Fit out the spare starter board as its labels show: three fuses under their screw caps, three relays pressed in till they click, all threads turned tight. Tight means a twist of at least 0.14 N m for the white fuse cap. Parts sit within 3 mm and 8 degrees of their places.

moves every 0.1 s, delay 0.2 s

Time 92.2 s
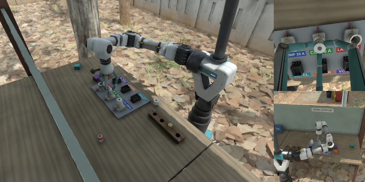C541 R457673453500600501509499600029t500480698i519509699m481511699e489623532

R503498500500570500500
R503498500500570500500
R503499499500570500500
R503499499500570500500e501499502
R503499499500570500500
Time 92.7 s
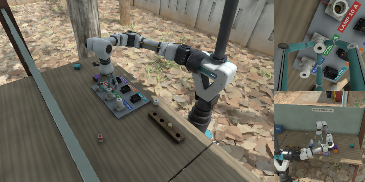C541 R457673453501600501588499548029t500480698i519509699m481511699e489623532

R503498499500569500500i471489489m525486490
R503499499500566500500
R503499499500560500500
R503499499500552500500
R503498499500544500500i471491489m523485490
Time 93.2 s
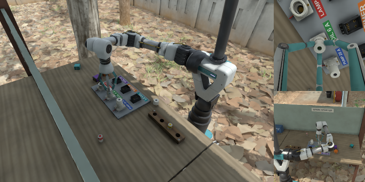C541 R457673453501600500590499456029t500480698i519508699m482511699e490623533

R503498499500537500500i469493489m522483490e501497501
R503498499500530500500
R503498499500521500500t501518494i467496489m519481491
R504498499500512500500t501518494i465499489m516478492
Rt501519494i466501489m517476491
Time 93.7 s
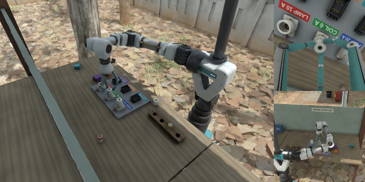C541 R457673453501600500553499415029t500480698i522504699m486515698e490622533

Rt501519494i467502489m518474490
Rt501518494i466503489m517473490
Rt501518494i466504489m517472490
Rt501514495i476498492m516485493
Rt500505499i491501498m505493498
R501498498500501501500t500499500i501500500m500501500
Ri501501500m499500500
R502496498t500499500i501502500m498501500
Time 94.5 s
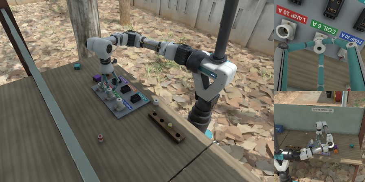C541 R458673453501600500547499412030t500479698i521503699m484516699e490622533

R502489496499497501500t500499500i501503500m497501500
R502480492498492502500t500495500i504506500m494502500
R503477485497482504500t500494500i504508500m494500500
R504479478496472506500t500494500i502507500m495498500
R504485471496463509500t500498501i500505501
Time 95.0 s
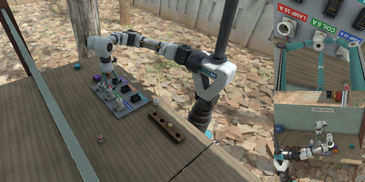C541 R458670452499600498550499414041t500473699i525507699m479518699e490622533

R504489466496458511500t500501501m498498501
R504491462496456512500m499499500
R505494459497456513500t500501500
R504495458498456514500
R504497458499457516500i499501500e495497488
